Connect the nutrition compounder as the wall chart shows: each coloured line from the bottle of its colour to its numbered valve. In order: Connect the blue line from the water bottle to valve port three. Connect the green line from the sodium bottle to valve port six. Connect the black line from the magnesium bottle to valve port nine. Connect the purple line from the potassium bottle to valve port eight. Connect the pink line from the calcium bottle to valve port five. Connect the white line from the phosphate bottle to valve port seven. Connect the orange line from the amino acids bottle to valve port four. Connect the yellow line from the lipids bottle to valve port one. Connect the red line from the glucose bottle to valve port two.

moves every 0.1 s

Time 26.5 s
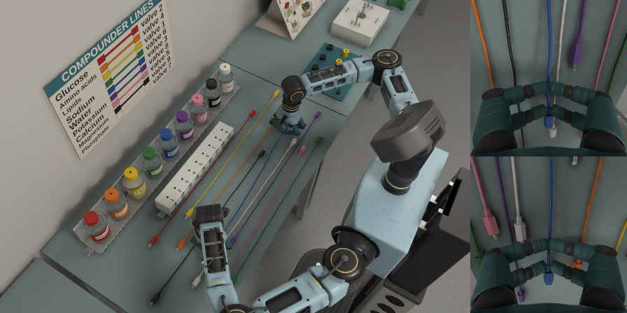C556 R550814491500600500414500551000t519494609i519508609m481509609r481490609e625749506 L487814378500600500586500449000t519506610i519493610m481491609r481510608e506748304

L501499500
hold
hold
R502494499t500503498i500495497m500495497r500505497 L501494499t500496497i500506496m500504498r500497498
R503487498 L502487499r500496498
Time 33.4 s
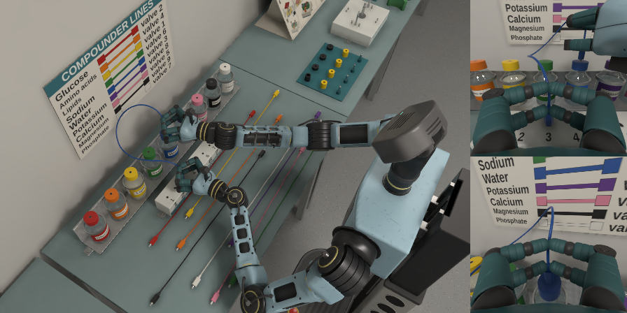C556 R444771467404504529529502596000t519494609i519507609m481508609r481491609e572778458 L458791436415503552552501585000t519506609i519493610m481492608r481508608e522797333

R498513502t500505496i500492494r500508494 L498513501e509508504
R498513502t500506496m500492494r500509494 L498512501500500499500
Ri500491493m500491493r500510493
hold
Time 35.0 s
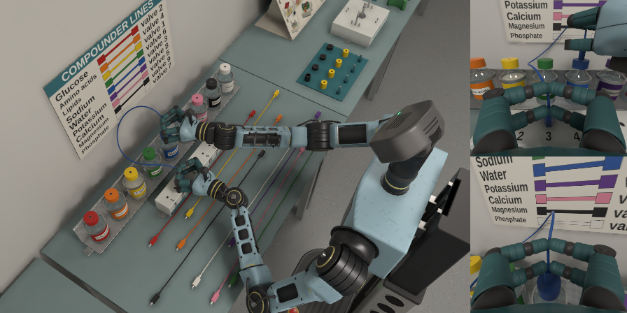C556 R443772468405505530530502595000t519494609i519507609m481508609r481491609e572779458 L458792436415504552552501585000t519505609i519494609m481493607r481508607e527801335

Ri500493495r500507495
Rt500505496m500493495
Ri500492495r500508495
Ri500492494m500492494r500509494
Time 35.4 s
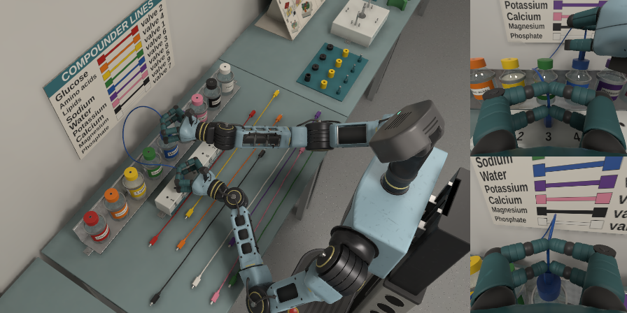C556 R443772468405505530530502595000t519494609i519507609m481508609r481491609e572779458 L458792436415504552552501585000t519505609i519494609m481493607r481508607e527801335

Rt500506495i500491493m500491493r500510493
hold
Rr500509493
Rt500504497i500493495m500493495r500507495 Lt500498498i500503497m500500499r500499499
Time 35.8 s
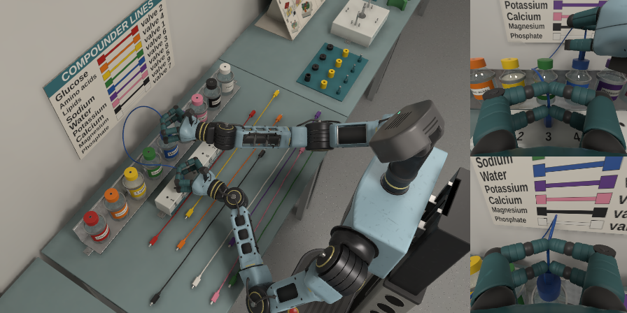C556 R443772468405505530530502595000t519494609i519507609m481508608r481491609e572779458 L458792436415504552552501585000t519505609i519494609m481493607r481508607e527801335

R503498500t500498499i500500498m500499498r500501498 L502499499t500504499i500498499m500497501r500503501e505503503
R504498499t500493500i500506500m500505500r500495500 L503499499t500508500i500493500m500493502r500506502e508505503
R506498499t500492500i500508500m500507500r500494500 L505499498t500508500i500492500m500493502r500507502e510506503
R510499497t500493501m500507501r500494501 L509499495e513508501
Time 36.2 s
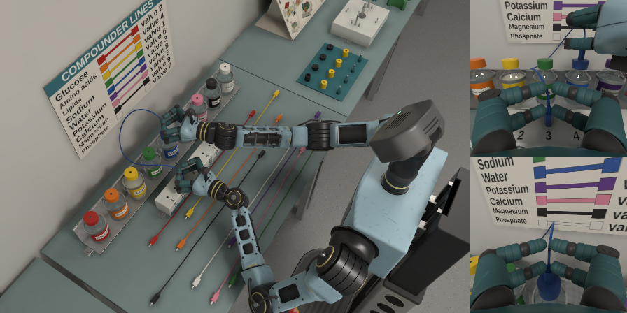C556 R444771467405504530530502596003t519490608i519509608m481510608r481489609e572779458 L458792436415504552552501585004t519511609i519490609m481489608r481511608e529802335

R516499496m500504501r500497501 L513497492t500503500e517510498
R524496494t500499500r500499500 L518494489r500501500e517509494
R531492492 L522489486e513507489
R539490491 L524485484499500500500e508503485
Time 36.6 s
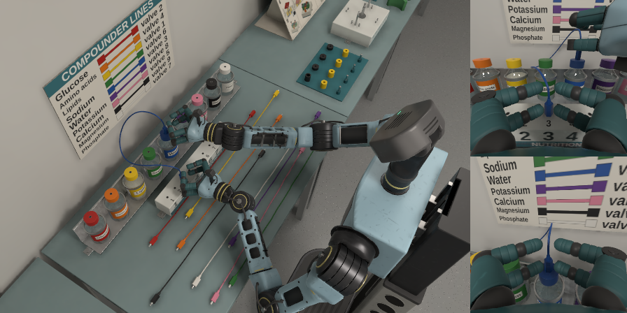C556 R451770465405505530530502595013t519485609i519515609m481515609r481485609e577784462 L463790432415504553553501585013t519515609i519485609m481486609r481515609e534805333

R544490490501499498500 L525482484498501500500e503500483
R544495487502496494500 L524485488494504499500e495495482
R541503484504492489500 L524493495488508498500
R537511482506489485500 L523500499484512496500
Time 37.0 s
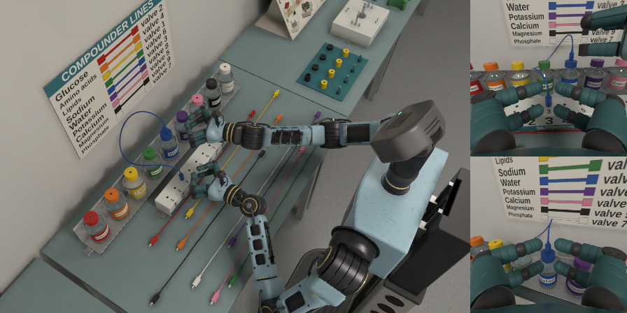C556 R464768462404508527527499596013t519485609i519515609m481515609r481485609e587789469 L471786428417507555555504583013t519515609i519485609m481486609r481515609e534804326

R534515483507488483500e520494529 L522504501482514496500
R533517484507488483500e518490529 L521506500482514495500
R532518487507488482500 L520508498482514495500
R533519489506487482500 L520509496481514495500
